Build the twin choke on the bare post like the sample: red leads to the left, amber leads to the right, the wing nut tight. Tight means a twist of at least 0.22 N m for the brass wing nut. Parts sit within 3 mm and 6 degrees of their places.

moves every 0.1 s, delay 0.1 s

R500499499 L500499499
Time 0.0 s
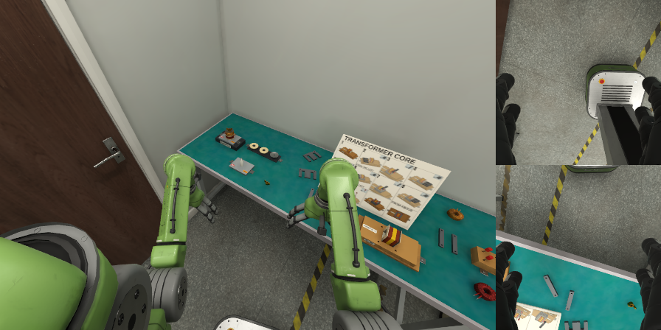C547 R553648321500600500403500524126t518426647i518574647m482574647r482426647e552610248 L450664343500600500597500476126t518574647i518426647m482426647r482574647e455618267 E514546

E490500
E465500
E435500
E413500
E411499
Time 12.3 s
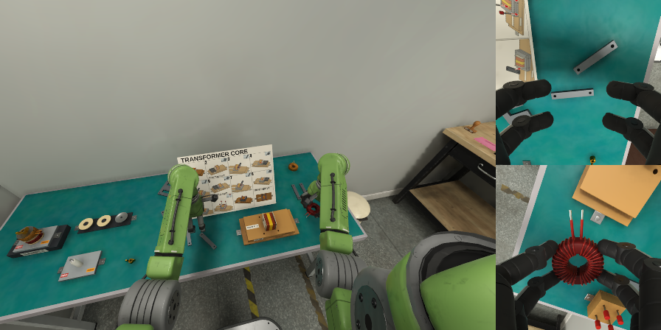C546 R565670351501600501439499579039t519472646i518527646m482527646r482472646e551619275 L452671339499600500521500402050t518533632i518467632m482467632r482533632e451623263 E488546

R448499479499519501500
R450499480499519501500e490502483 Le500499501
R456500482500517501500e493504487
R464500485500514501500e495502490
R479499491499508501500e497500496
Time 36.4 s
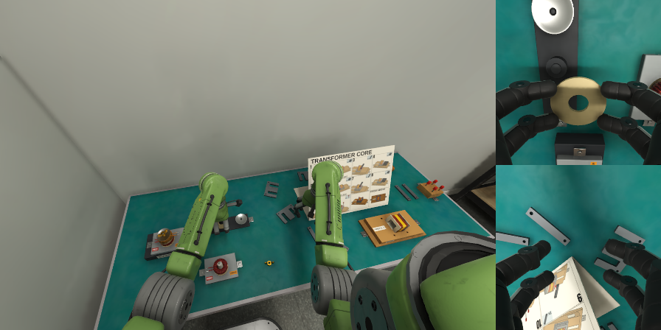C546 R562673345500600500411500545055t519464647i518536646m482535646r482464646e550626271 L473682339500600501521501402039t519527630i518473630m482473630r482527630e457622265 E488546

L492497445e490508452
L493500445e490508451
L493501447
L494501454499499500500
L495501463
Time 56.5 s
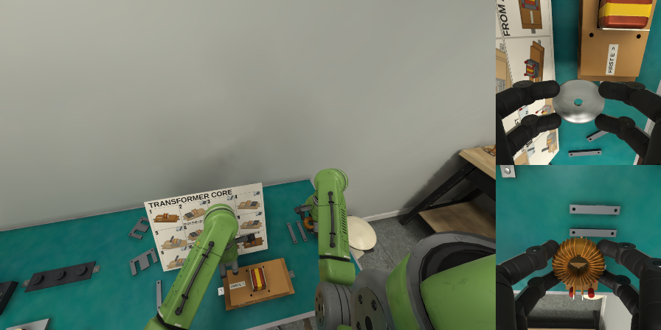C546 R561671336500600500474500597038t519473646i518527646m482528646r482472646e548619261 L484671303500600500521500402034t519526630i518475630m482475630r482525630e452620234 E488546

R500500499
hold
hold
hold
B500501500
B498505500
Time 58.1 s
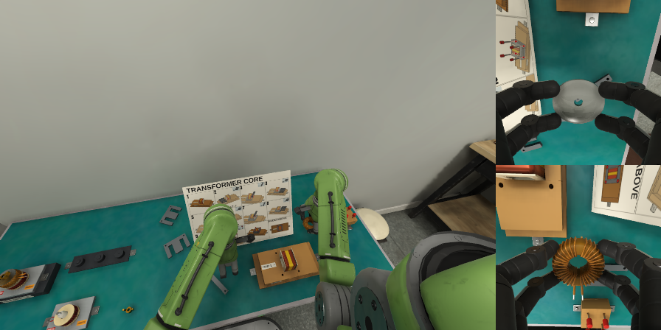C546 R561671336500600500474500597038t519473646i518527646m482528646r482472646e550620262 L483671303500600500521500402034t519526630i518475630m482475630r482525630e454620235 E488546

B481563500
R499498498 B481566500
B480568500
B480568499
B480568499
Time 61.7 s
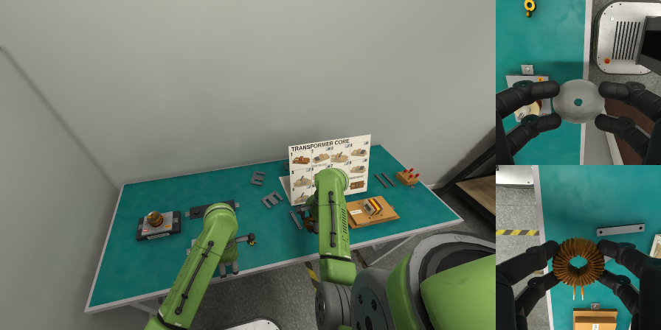C546 R561671336500600500474500597038t519473646i518527646m482528646r482472646e548619261 L484670303500600500521500402034t519526630i518475630m482475630r482525630e452621234 E488546

R478499497i502486496m502484496r502515496 L478500504
R462499495i502486496m502484496r502515496 L461500507
R451500494i502486496m502484496r502515496 L449501508
R446501494i502486496m502484496r502515496 L444501507
R444501494i502486496m502484496r502515496 L443501504t500497498i500504499m500504499
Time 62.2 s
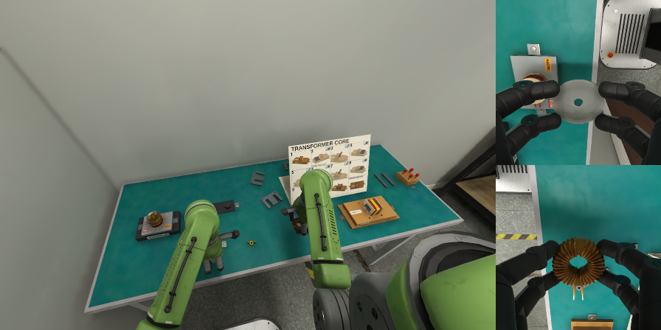C546 R547671335500600500474500597038t519473646i518527646m482528646r482472646e546618258 L469671306500600500521499402034t519526630i518475630m482475630r482525630e451622233 E488546

R500500499500500501500i502486496m502484496r502515496 L501499499500500501500
Ri502486496m502484496r502515496 Lt500496499i500505499m500505499r500493498
R501499498i502486496m502484496r502515496 L501499499t500496499i500506499m500506498
Ri502486496m502484496r502515496
Ri502486496m502484496r502515496
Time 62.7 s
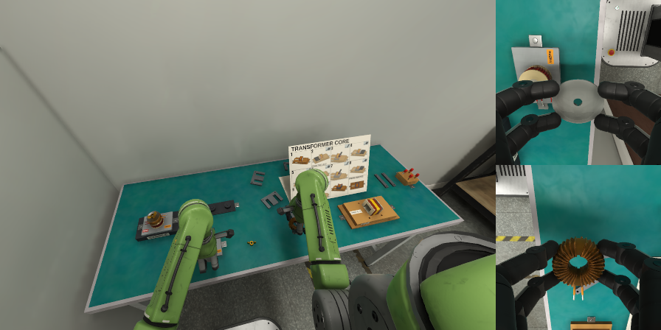C546 R547671335500600501475499597038t519473646i518527646m482528646r482472646e546618258 L468671306500600499521499402034t519525630i518475631m482475631r482524630e451622233 E488546

Ri502486496m502484496r502515496
R500499499i502486496m502484496r502515496 Li500507497m500507497
Ri502486496m502484496r502515496
Ri502486496m502484496r502515496
R500498499i502486496m502484496r502515496
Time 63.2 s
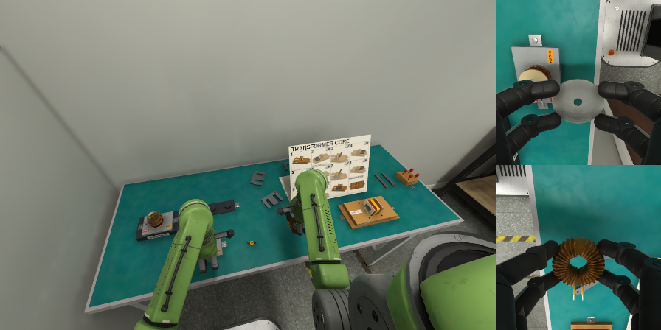C546 R547671335500600501475499597038t519473646i518527646m482528646r482472646e547618258 L468671306500600499521499402034t519525630i518475631m482475631r482524630e451622233 E488546

Ri502486496m502484496r502515496
R496498503i502486496m502484496r502515496 L492500500
R488499512i502486496m502484496r502515496e498505514 L478500503e500500500
R479500518i502486496m502484496r502515496 L464501505
R473500518i502486496m502484496r502515496 L452501506
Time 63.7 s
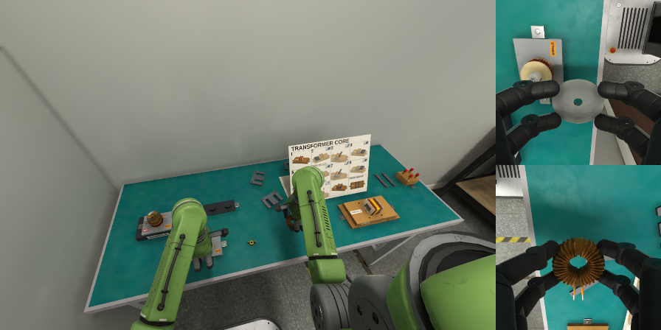C546 R544670339500600501475499597038t519473646i518527646m482528646r482472646e546618261 L462670308500600499521499402034t519525630i518475631m482475631r482525630e450621233 E488546

R469499514i502486496m502484496r502515496 L445501505501500500500
R466500507i502486496m502484496r502515496 L443502503
R462500500500499501500i502486496m502484496r502515496 L444501501
R456500494i502486496m502484496r502515496 L444501497
R450499490i502486496m502484496r502515496 L444501495
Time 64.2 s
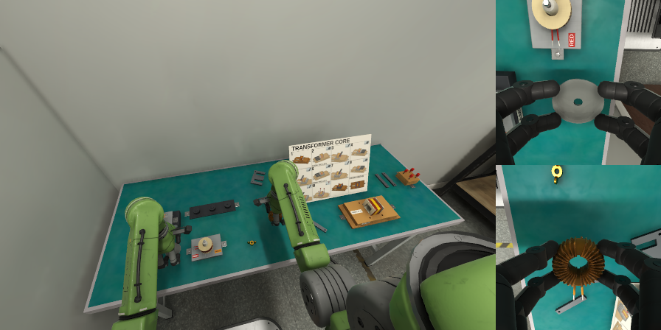C546 R528671344501600500475500597038t519473646i518527646m482528646r482472646e543617268 L436671309501600500521499402034t519525630i518475631m482475631r482525630e449622235 E488546

R447500486i502486496m502484496r502515496 L444502493
R446500484i502486496m502484496r502515496 L444501491500499501500
R445500484500499500500i502486496m502484496r502515496 L445501488
R446500484i502486496m502484496r502515496 L450501487
R446500483i502486496m502484496r502515496 L459501489
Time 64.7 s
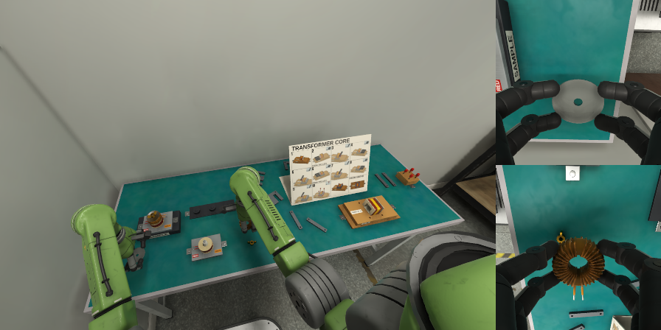C546 R499671337501600501474500596038t519473646i518527646m482528646r482472646e536615269 L405672306502600500522500402034t519525630i518475631m482475631r482525630e443623240 E488546

R446500483i502486496m502484496r502515496 L472500492
R447501483500499501500i502486496m502484496r502515496 L487499495
R452502485i502486496m502484496r502515496 Le499509501
R462505488i502486496m502484496r502515496
R475505492t499509498i502486496m502484496r502515496 L502499500500500501500
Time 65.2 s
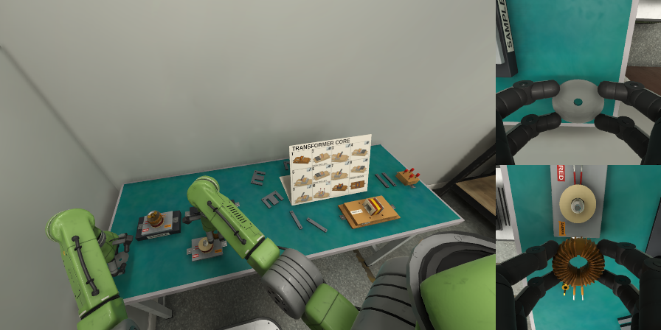C546 R468673328501600501472500596038t519473646i518527646m482528646r482472646e524613273 L393673302501600500522500402034t519525630i518475631m482475631r482525630e439624243 E488546

R490502496i502486496m502484496r502515496 L502499500
Ri502486496m502484496r502515496
Ri502486496m502485496r502515496
R502499499500500501500i502486496m502485496r502515496
Ri502486496m502485496r502515496
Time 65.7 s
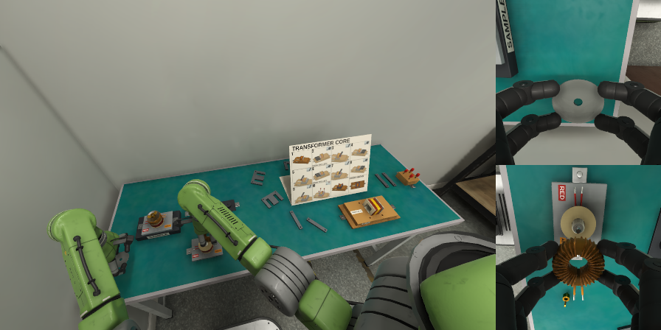C546 R463674326500600501473500596038t518473646i518527646m482528646r482472646e520612274 L393673302500600500522500402034t519525630i518475631m482475631r482525630e440625243 E488546

R501499500i502486496m502485496r502515496
Ri502486496m502485496r502515496 L502499500
Ri502486496m502485496r502515496
Ri502486496m502485496r502515496
Ri502486496m502485496r502515496 L502499499
Ri502486496m502485496r502515496
R500499499i502486496m502485496r502515496
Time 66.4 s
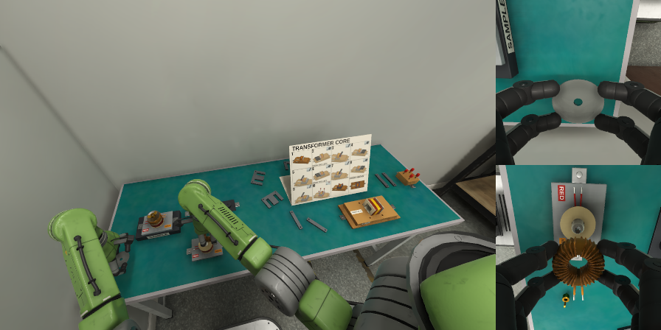C546 R463674326500600500473500596038t518473646i518527646m482528646r482472646e520612274 L393673302500600500522500402034t519525630i518475631m482475631r482525630e440625242 E488546

R494502497i502486496m502485496r502515496
R488506495i502486496m502485496r502515496
R487510495i502486496m502485496r502515496
R491512497500501500500i502486496m502485496r502515496
R496515498i502486496m502485496r502515496
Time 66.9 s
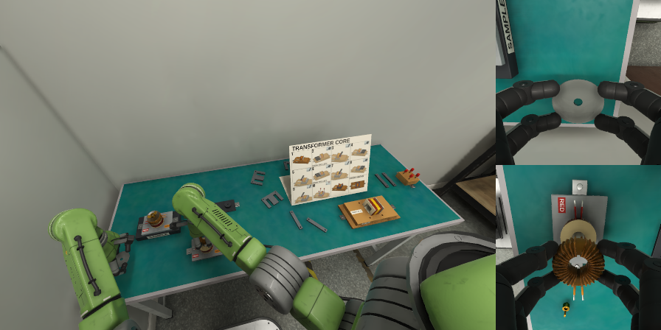C546 R459678325500600500473500596038t518473646i518527646m482528646r482472646e518613275 L393673302500600500522500402034t519525630i518475631m482475631r482525630e440625243 E488546

R500516499i502486496m502485496r502515496
R501514499i502486496m502485496r502515496
R501510499i502486496m502485496r502515496
R501510499i502486496m502485496r502515496
R501510499i502486496m502485496r502515496
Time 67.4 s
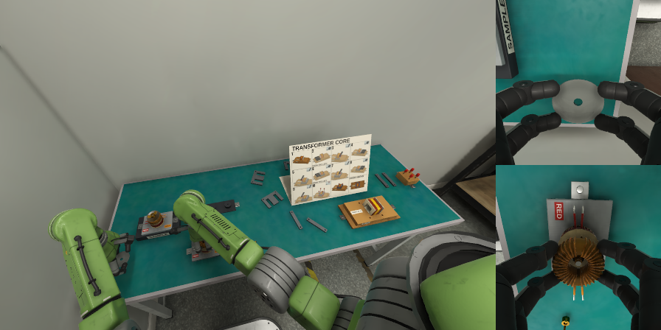C546 R458686325500600500473500596038t518473646i518527646m482528646r482472646e516616275 L393673302500600500522500402034t519525630i518475631m482475631r482525630e440625242 E488546

R501510499i502486496m502485496r502515496
R501508499i502486496m502485496r502515496
R502505499i502486496m502485496r502515496
Ri502486496m502485496r502515496
Rt500510497i502486496m502485496r502515496
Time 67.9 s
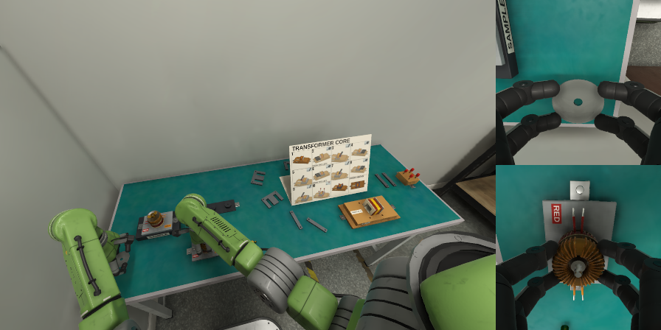C546 R458690325500600500473500596038t518473646i518527646m482528646r482472646e516617275 L393673302500600500522500402034t519525630i518475631m482475631r482525630e440625242 E488546

Ri502486496m502485496r502515496
R501501499t500508498i501488497m501488497r501512497
Rt499503499i500496499m500495499r500505499
R501502499t500499500i500501500m500501500r500499500
Rt500499500i500501500m500501500r500499500
Rt500498500i500502500m500502500r500499500
Rt500498500i500502500m500502500r500498500
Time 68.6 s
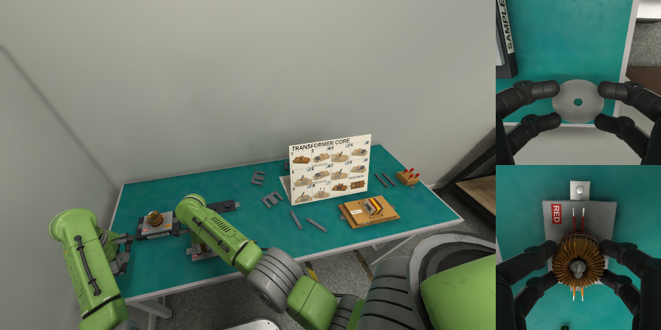C546 R457691325500600500473500596041t519471646i518529646m482530646r482470646e516617276 L393673303500600500522500402034t519525630i518475631m482475631r482525630e440625243 E488546

R501499499t500494500i500505500m500505500r500495500
R501487499t500494500i500506500m500505500r500493500 L501499499
R503472499500498500500r500495500
R511462501500488500500r500498501
R521460503500476500500 L503499500
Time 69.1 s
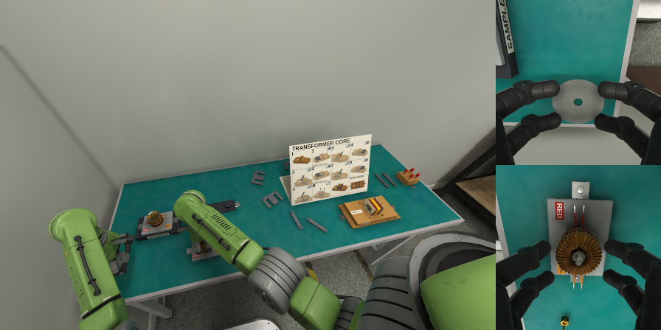C546 R458683325500600500470500595054t519465646i518535646m482535646r482464646e517616275 L393673302500600500522500402034t519525630i518475631m482475631r482525630e440625242 E488546

R532470504500463500500i500501501 L516499504
R541484506500452500500e511499496 L532498510e509503497
R545493507499447500500 L544498515
R546497507500446500500 L551499518
R546500506500446499500 L554499518
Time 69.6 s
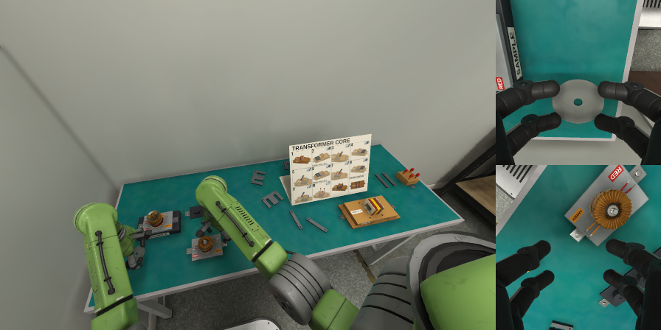C546 R477672328499600500411499545056t519464646i518536647m482536646r482464647e527614271 L407673308500600500522500402034t519525630i518475631m482475631r482525630e443625241 E488546

R544500506500446499500 L554499518i500506498
R544500506500447499500 L553499518
R544500506501447499500 L553500518
R544500506501446500500 L553502519
R543500506500446500500 L552505518
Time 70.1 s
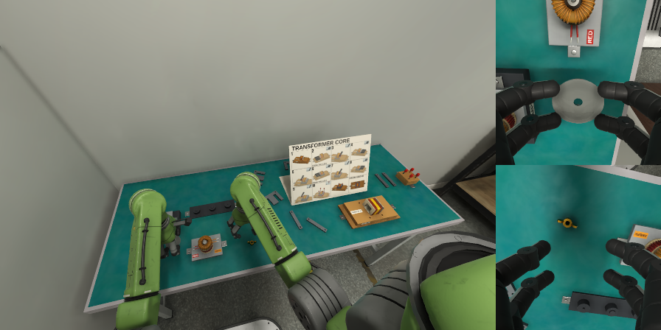C546 R501672332499600500414500449056t519464646i518536647m482536646r482464647e538620266 L436673318499600500522500402034t519525630i518475631m482475631r482524630e448623243 E488546

R544500506500446499500 L541512514
R543500506501447499500 L526518509
R538499505501452499500 L512514504
R532499504500459499500
R519499502500475499500
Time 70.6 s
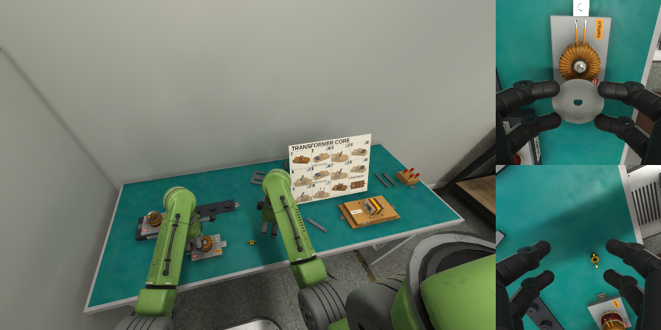C546 R523672335499600500492500400056t519464646i518536647m482536646r482464647e543626262 L451679324500600500522500402034t519525630i518475631m482475631r482524630e450624247 E488546

hold
hold
R500500499
hold
hold
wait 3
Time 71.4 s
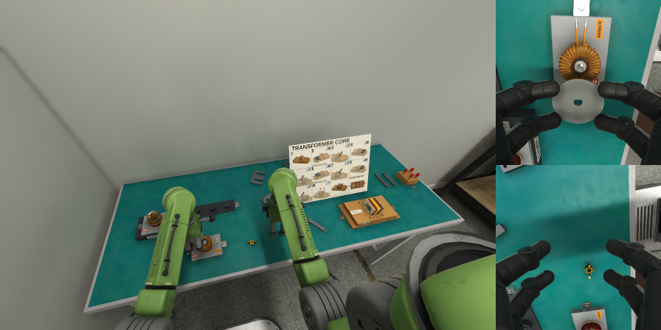C546 R526672336500600500506500400056t519464646i518536647m482536646r482464647e543627263 L451679324500600500522500402034t519525630i518475631m482475631r482524630e450624247 E488546

L508503500
L515507501
L515509502
L511508501
L506509500
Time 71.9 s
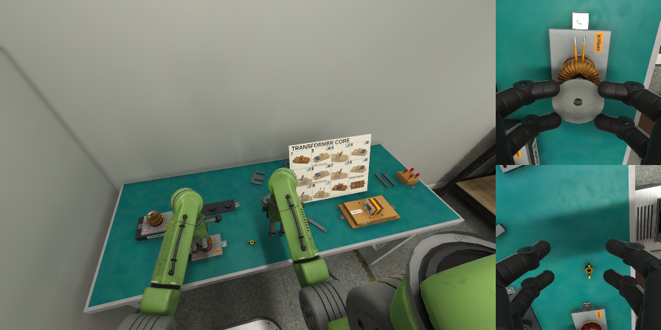C546 R526672336500600500506500400056t519464646i518536647m482536646r482464647e543627263 L456682325500600500522500402034t519525630i518475631m482475631r482524630e451625248 E488546

L501509499
L500508499
L499507499
L500508499
L500509499
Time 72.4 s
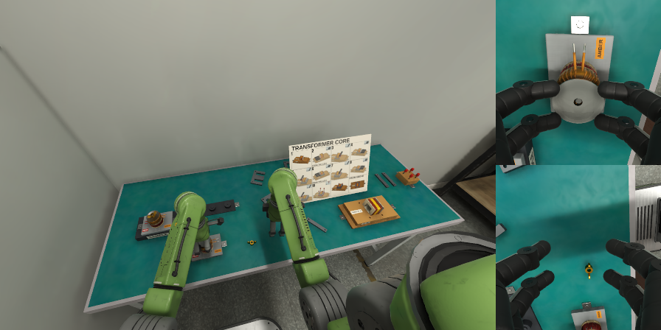C546 R526672336500600500506500400056t519464646i518536647m482536646r482464647e543627263 L457687325500600500522500402034t519525630i518475631m482475631r482525630e452626248 E488546

L500506499
hold
hold
Rt500502501i500497500m500498501r500503500 Lt500497499i500504499m500505499r500495498
Rt500508501i500491500m500492501r500509500 Lt500499500i500502500m500502500r500498500
Rt500512500i500488500m500488500r500512500 L500499499t500501500i500499500m500499500r500501500
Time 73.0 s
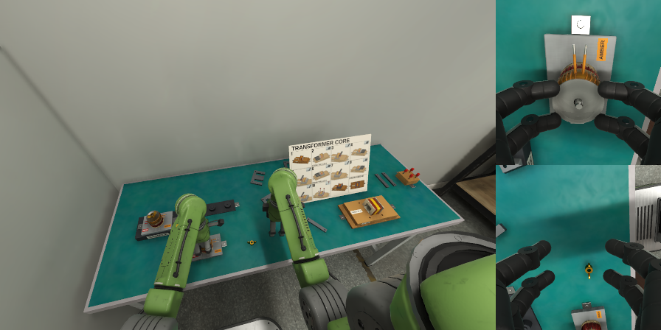C546 R526672336500600500506500400053t519466647i518535647m482535647r482466647e543627263 L457689325500600500522500402034t519525631i518475631m482475631r482525630e451627248 E488546

Rt500512500i500487500m500488500r500512500 Lt500502500
Rt500503499i500496499m500497499r500503499 Lt500503500i500497500m500497500r500502500
R498499498t500506498i500491497m500491497r500509497 L500497499t500503500i500497500m500497500r500503500
R488499495t500504500i500496500m500495500r500504500 L500487499t500503500i500496500m500496500r500504500
R477500491t500502500i500496500m500496500r500504500 L498475498
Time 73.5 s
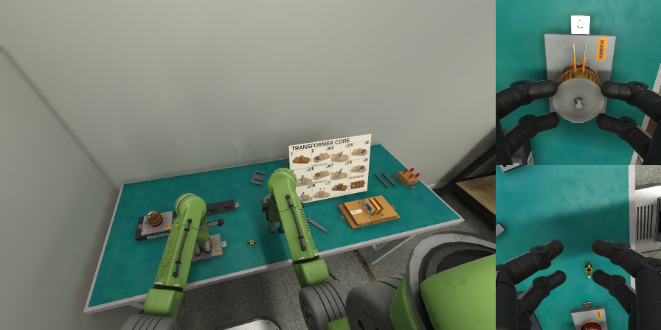C546 R525672336500600500506500400025t519479645i518520645m482521645r482480645e543627263 L457688325500600500522500402040t519528631i518472631m482473631r482527631e451627248 E488546

R466502487t500505499i500491498m500492498r500508498 L488467495
R460506486t499500500i500500501m500500501r500500501 L476465491
R464518487t500504499i500495499m500495499r500505499 L465474487
R473531490t500498501i500504501m500503501r500497501 L457485484
R485533494i500503501r500497501 L453494483
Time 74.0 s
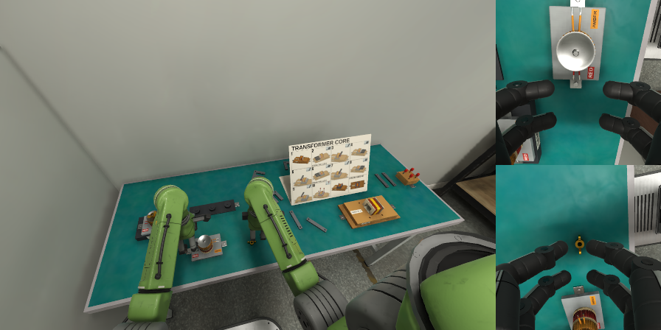C546 R508678330501600500506500400016t518483645i518515646m482516645r482485645e541628262 L445673321501600501522500402044t519530631i518470631m482470631r482530631e450622245 E488546

R495527498t500498501m500503501e500506499 L452498483e494505492
R500516499m500502501 L453500483
L453500483
L453500483
Re500505500 L453500483e496500501
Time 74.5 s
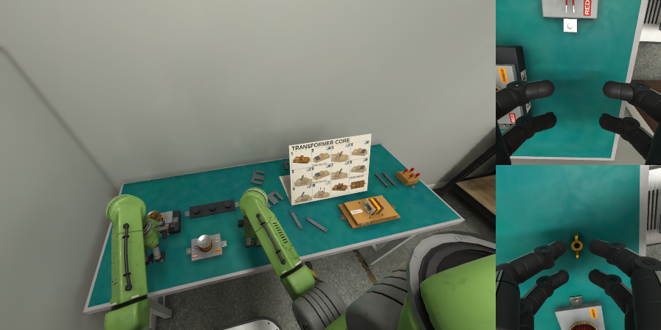C546 R505688329500600500506500400021t519481646i518518647m482519647r482481647e541631261 L419672312501600500522500402044t519530631i518470631m482470631r482530631e446623240 E488546

L452500483
L453500483
L459499485
L469500488
L483499493
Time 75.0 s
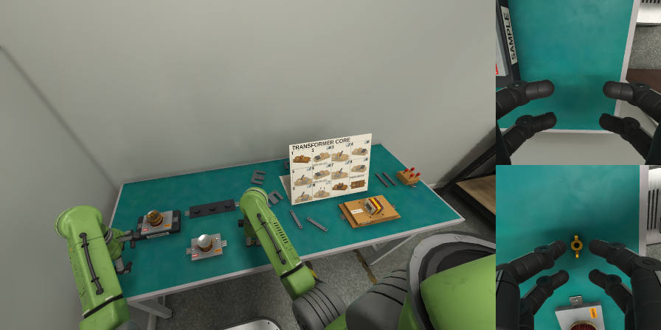C546 R505687329500600500506500400021t519481646i518518647m482519647r482481647e541631261 L396672303501600500522500402044t519530631i518470631m482470631r482530631e441622242 E488546

hold
hold
hold
hold
hold
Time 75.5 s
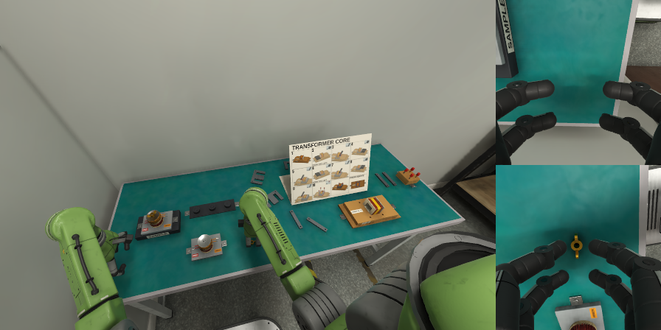C546 R505687329500600500506500400021t519481646i518518647m482519647r482481647e541631261 L393671302500600500522500402044t519530631i518470631m482470631r482530631e439622242 E488546

L501500500
hold
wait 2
R500508500500499500500t500501500i500499500m500499500r500501500e500497500 Le501495499
R500517501500498500500t500503499i500494498m500494498r500506498
R500522501t500501500i500497500m500498500r500502500
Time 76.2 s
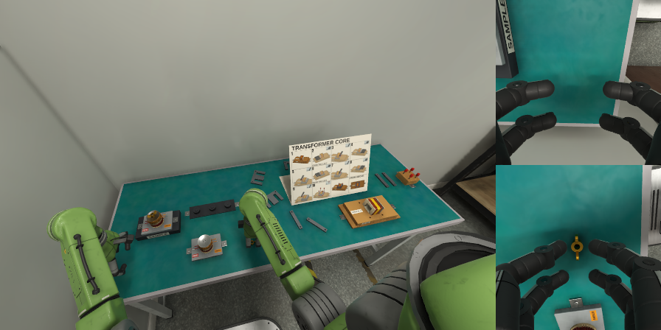C546 R505689329500600500506500400021t519481646i518518647m482519647r482481647e541632261 L393672302500600500522500402044t519530631i518470631m482470631r482530631e440622242 E488546

R500522500t500502500i500497499m500497499r500503499
R501516499t500506498i500492497m500493497r500508497
R501511499t500499500i500499500m500500501r500500501
R501505499t500502499i500495499m500496499r500504499
Rt500499502i500505502m500503502r500496502
